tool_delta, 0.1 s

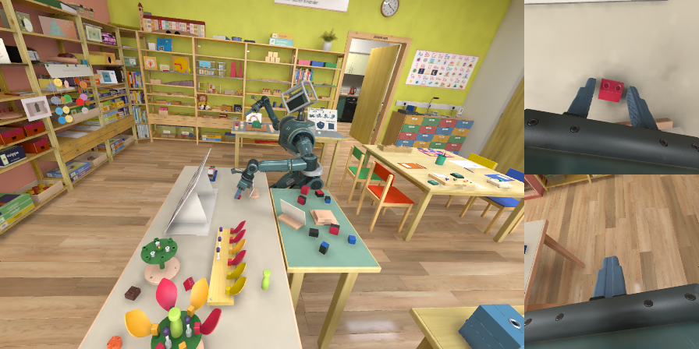R -106 382 1998, -75 64 -18, -22 1 98, 0. L -83 670 1096, -36 93 7, 22 1 98, 46. Base. Camera 695, 4 44 90, 100 -9 0

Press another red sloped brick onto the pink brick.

R500500500 L498500503 B500500500
